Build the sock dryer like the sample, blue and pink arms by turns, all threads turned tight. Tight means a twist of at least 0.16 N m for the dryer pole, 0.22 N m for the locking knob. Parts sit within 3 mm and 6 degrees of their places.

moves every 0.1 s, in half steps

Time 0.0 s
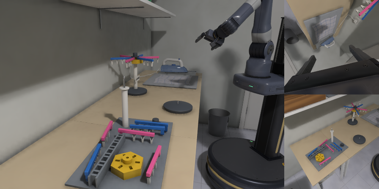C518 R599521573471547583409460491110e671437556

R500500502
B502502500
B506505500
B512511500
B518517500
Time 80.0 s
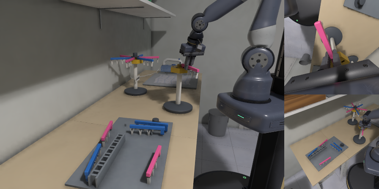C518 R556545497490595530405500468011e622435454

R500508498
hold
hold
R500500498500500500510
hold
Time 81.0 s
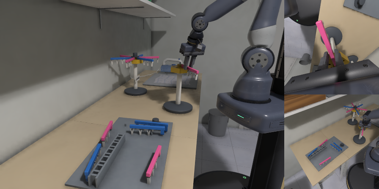C518 R556545496490595530405500469021e622435454

R481458473490522510500
R456470443483548523500
R440494422477566531500
R433514410471576531500
R429532404467582529500
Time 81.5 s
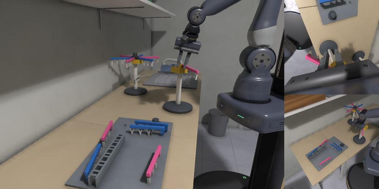C518 R542540478481596519406476523021e623435454

R429544404467582527500
R431558404467582521500
R435568410466578515500
R439578416470576511500
R441586418474574507500
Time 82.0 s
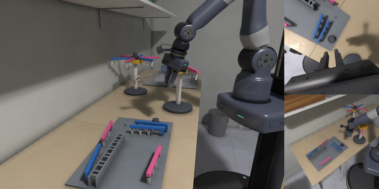C518 R524558453476597509453480586021e598437454

R446590422476570503500
R448592426478566501500
R454590433480560501500
R460584443482552501500
R471570459488540500500
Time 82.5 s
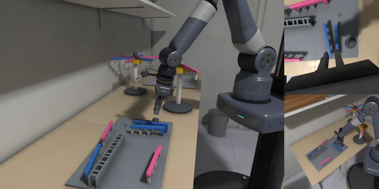C518 R511582435479598504506497600021e569450444

R483550474492524500500
R494526488496510500500
R500510498
hold
hold
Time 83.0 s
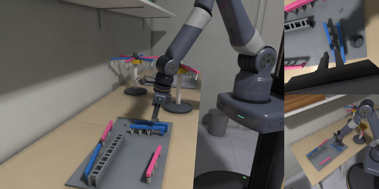C518 R510587433479598503513499599021e563456442

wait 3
R502498502
hold
hold
R500514502
R500530504498502500500
R500538504
R500536502
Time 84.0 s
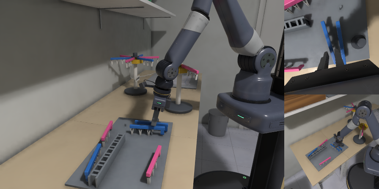C518 R510592434480598503514500599021e559459441

R502532502
R502526502
R502514502
hold
hold
